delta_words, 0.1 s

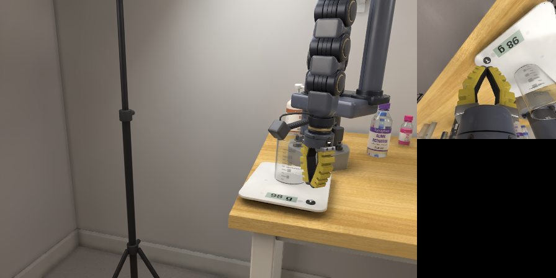R 199 228 564, 0 100 1, -37 -1 93, 0. Camera 298, 0 27 96, 100 -2 0

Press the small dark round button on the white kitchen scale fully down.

R right 2 down 21 tipaway 0 open 1
